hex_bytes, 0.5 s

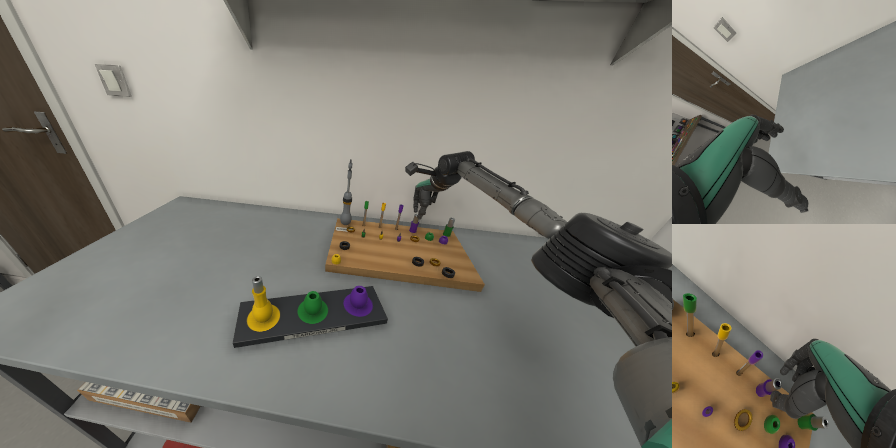R 291 334 661, 0 100 1, 1 -1 100, 16, tips 15 26 124, 15 69 126, 6 44 74, -10 41 66, -21 39 59. L -462 149 206, 0 100 0, 35 0 -94, 96, tips 15 12 123, 21 -106 124, 4 -106 125, -13 -107 122, -28 -104 102. Base. Head -20 23. Camera 436, 3 51 86, 100 -5 0

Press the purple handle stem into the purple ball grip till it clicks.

8018058EB800800800D6D800800800800800800800800800800800800800800800800800800800800800000800800800800800800800800800800800800800800800800800800800800
